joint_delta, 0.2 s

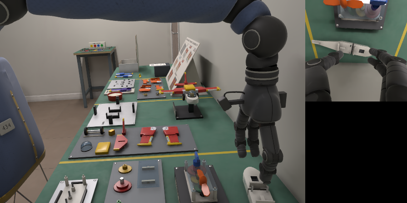R joints 132 26 -139 71 -76 43 32, 916 -357 86, 2 1 -100, -5 100 1, 73, tips 0 -49 177, 15 47 178, -15 47 178. Torso joints 340. Base. Camera 728 -858 398, -6 95 -32, 100 4 -6

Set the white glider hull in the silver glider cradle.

R496491487479488517476501t500501500i500500500m500500500 B500500500
